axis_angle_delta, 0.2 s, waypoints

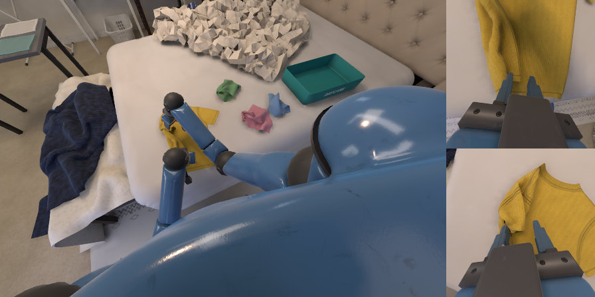R 650 -10 64, 39 20 -90, 47 -88 0, 52. L 426 -13 41, 39 -14 -91, -34 -94 0, 33. Base. Camera 88 -29 691, 42 -22 -88, -45 -89 0

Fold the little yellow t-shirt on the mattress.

right position: 0.0 0.0 -2.0; gripper: 4.4
left position: 0.4 0.0 -1.2; rotation: 0.34 -0.40 0.85 0.1
base: -0.1 0.0 0.0
